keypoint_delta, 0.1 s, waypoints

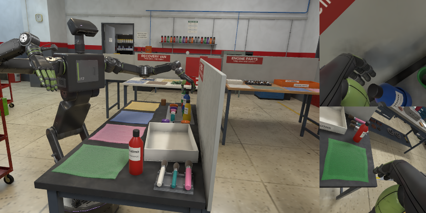R -499 177 965, 0 100 0, 78 0 -62, 96, tips 15 -12 123, 21 106 124, 4 106 125, -13 107 122, -28 104 102. L 229 307 1644, 1 100 -1, -99 1 15, 52, tips 15 -11 124, 20 -78 125, 4 -76 125, -13 -73 122, -28 -74 110. Base. Camera 481, 1 25 97, 100 -4 0

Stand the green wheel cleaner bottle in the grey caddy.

R500500500501500501501500501 L500501500506500499497500500t500497500i501500500m500498500r501494499l501493499 B499501500
